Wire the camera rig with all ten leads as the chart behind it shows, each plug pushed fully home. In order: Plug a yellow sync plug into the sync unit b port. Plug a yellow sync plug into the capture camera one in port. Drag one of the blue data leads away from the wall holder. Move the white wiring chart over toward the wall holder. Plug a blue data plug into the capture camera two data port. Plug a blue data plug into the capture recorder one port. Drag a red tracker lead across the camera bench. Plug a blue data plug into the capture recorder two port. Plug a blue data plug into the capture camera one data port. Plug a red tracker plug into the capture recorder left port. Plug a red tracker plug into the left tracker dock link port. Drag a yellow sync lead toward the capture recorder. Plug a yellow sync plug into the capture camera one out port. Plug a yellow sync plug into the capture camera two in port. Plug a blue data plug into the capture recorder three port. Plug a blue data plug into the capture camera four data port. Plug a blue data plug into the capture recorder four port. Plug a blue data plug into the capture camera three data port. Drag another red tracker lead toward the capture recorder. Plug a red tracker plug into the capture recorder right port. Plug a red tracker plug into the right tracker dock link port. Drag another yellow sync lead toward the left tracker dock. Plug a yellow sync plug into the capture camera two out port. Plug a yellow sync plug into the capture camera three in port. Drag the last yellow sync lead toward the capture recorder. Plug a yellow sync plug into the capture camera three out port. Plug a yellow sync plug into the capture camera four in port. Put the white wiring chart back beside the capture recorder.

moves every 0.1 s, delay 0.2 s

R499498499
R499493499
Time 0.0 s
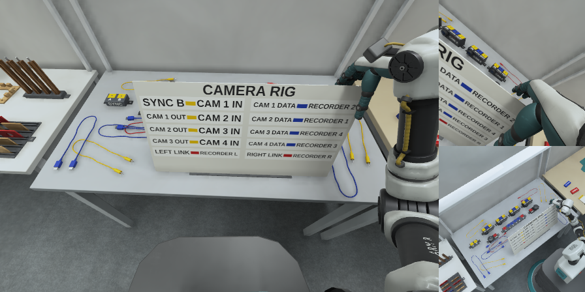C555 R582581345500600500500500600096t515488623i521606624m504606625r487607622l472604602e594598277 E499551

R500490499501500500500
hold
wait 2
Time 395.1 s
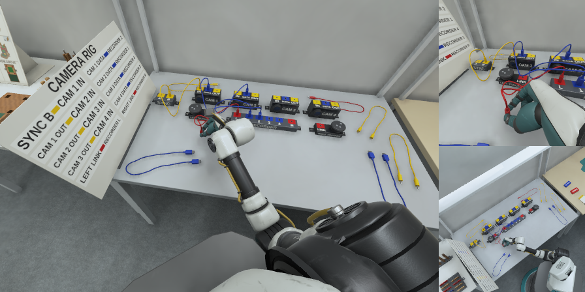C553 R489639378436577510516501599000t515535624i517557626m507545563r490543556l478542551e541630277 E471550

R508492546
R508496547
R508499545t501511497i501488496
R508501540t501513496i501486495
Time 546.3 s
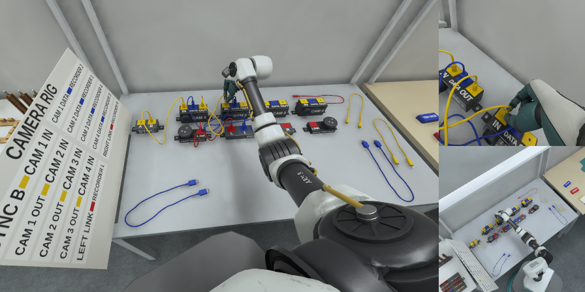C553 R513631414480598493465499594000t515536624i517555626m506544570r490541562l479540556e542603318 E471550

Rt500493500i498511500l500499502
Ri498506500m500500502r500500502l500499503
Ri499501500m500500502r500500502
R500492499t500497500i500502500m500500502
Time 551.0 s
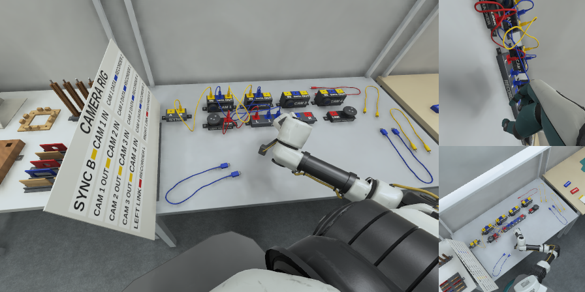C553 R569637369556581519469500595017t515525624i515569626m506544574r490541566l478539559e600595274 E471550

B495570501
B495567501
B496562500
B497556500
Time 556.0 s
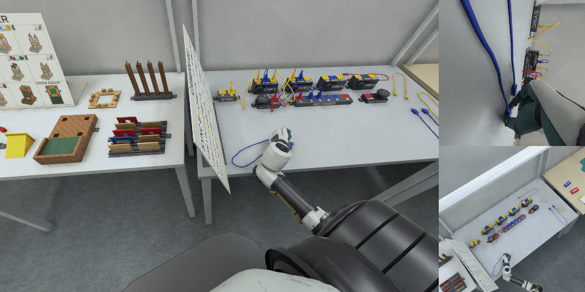C553 R574652370576559525469500595005t515532624i516559626m506544572r490541564l478539558e580621264 E471550

Rm500500497r500500497
Rm500500497r500500497l500500498
Rm500500497r500500497l500500498
hold
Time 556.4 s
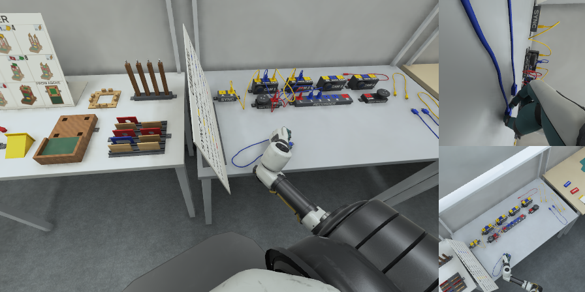C553 R574652370576559525469500595004t515533624i516559626m506544569r490540561l479540555e580621264 E471550

Rm500500497r500501497l500501498
R499497500
R499494500m500500497
R499491500t502516495m500501498r499501499l500501499
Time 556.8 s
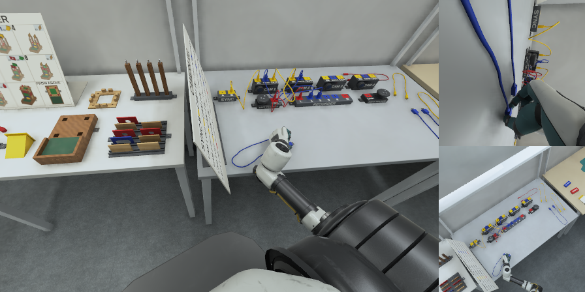C553 R574652370576559525469500595004t515533624i516559626m506545565r490541557l479541552e580621264 E471550

R499488500t501511497i502487496
R499485500t501507498i501492497r499501499
R499484500t501508498i501492498r500501500
R499488499
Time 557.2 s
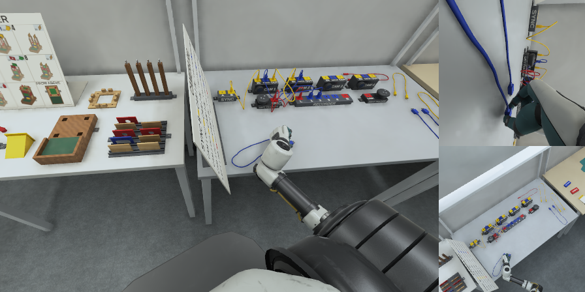C553 R574649370576560525469500595005t515532624i516559626m507545563r490542556l478542551e581620265 E471550

Rm500499500
hold
hold
hold
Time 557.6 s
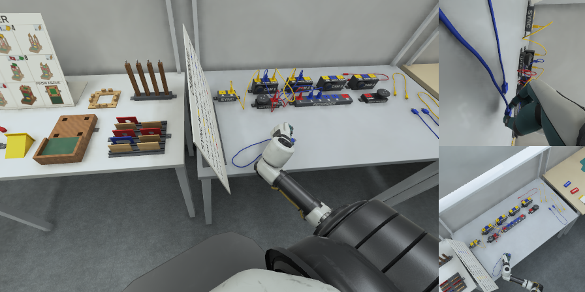C553 R574646370576560525469500595005t515532624i515560626m507545563r490543556l478542551e583619265 E471550

R499497500
R499489500t501512497i502487496
R499481500t501513496i502486495
R500476500
R500478499
R499485499
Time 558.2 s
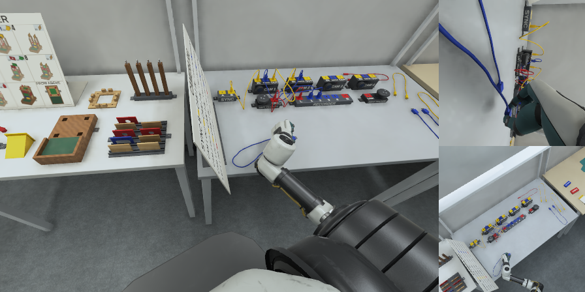C553 R574641370576559525469500595005t515532624i516559626m507545563r490543556l478542551e585616267 E471550

Rr500501499
hold
hold
hold
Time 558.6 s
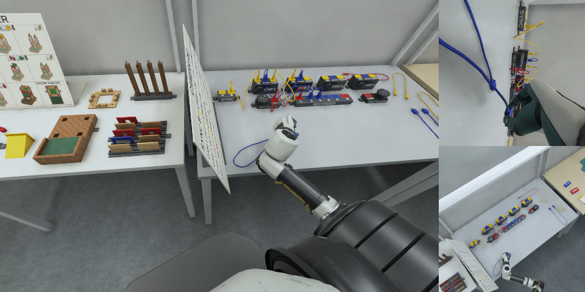C553 R574637370576559525469500595005t515532624i516559626m507545563r490543556l478542551e587615268 E471550

B500496500
B500490500
B500483500
B500476500
B500469499
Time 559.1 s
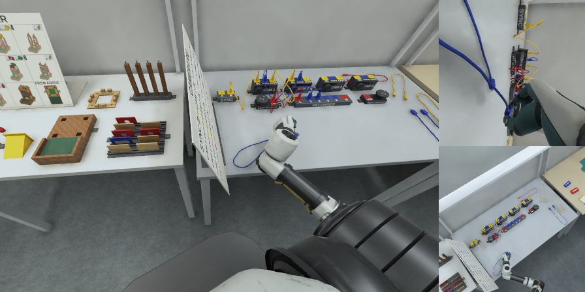C553 R575637370576559525469500595005t515532624i516559626m507545563r490543556l478542551e588615269 E471550

R500498500 B501463499
B501458499
B501454500
B500450500
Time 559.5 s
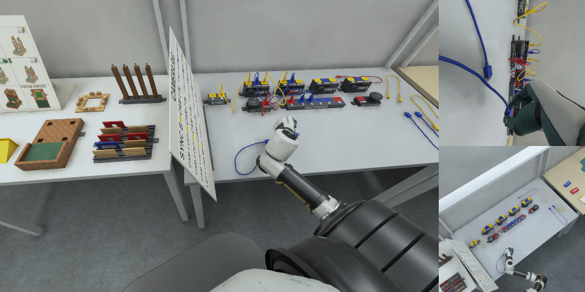C553 R574637370576560525469500595005t515532624i516559626m507545563r490543556l478542551e588614269 E471550

B500447500
B501445499
B501446499
B501446499
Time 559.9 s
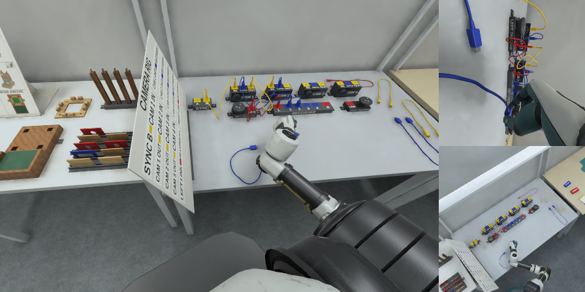C553 R574637370576560525469500595005t515532624i516559626m507545563r490543556l478542551e588615269 E471550

Rt502514496m500501500 B500447499
B500449499
B501453500
B501456500
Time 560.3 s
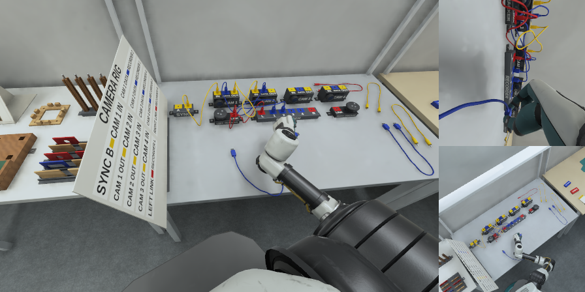C553 R574638370576560525469500595005t515532624i516559626m507545563r490543556l478542551e587615268 E471550

B501461500
B500466499
B500472499
B500480500
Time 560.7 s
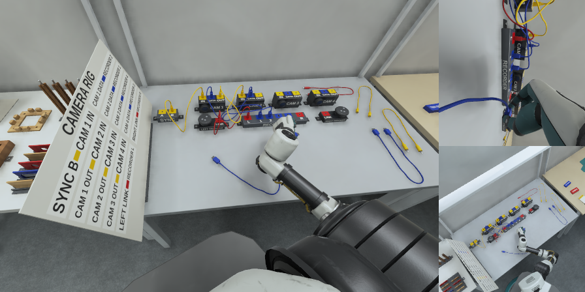C553 R574637370576560525469500595005t515532624i516559626m507545563r490543556l478542551e587615268 E471550

B500487500
B500493500
hold
hold
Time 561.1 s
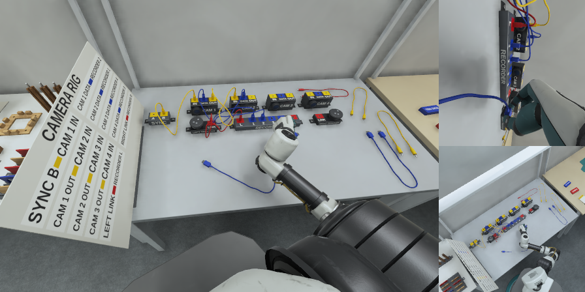C553 R573637369576560525469500595005t515532624i516559626m507545563r490543556l478542551e586615268 E471550

hold
hold
hold
R499497504498500504500
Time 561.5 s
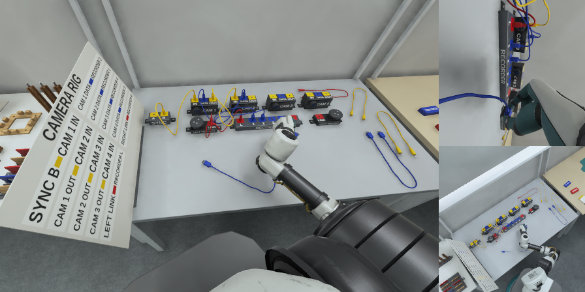C553 R574637370576559525469500595005t515532624i516559626m507545563r490543556l478542551e587615268 E471550

R497495508496500509500
R496493514493501515500
R495493517491501520500
R495492521490502524500t502515495i503486495
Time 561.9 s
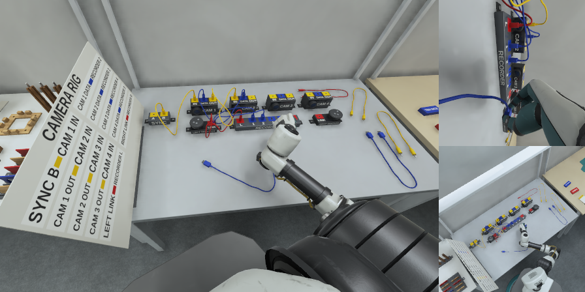C553 R573637372570568522469501595005t515532624i516559626m507545563r490543556l478542551e591610273 E471550

R495491522490503526500t502518494i503483494
R495492523489504528500t502521492i503480492
R495492523490504530500t503523491i504477490
R495492524491505532500t503526490i505475489
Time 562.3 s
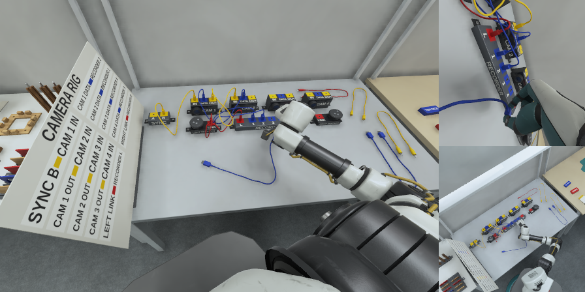C553 R571635380544589510471504596005t515533624i516559626m507545563r490543556l478542551e602591286 E471550

R496492524492506532500t504528488i506472487
R496493524493507533500
R496494524494507533500
R496495523495508533500
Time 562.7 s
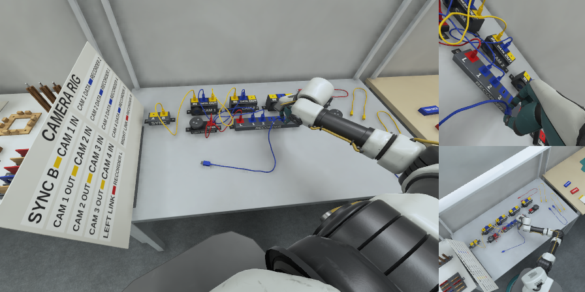C553 R568634389504600498477503597004t515533624i516559626m507545563r490543556l478542551e605576293 E471550

R496496523495508533500t503524490i505475489
R496498520496508531500t502516495i503483494m500500499
R496501518498508529500t501512496i502487495
R497506513499507523500
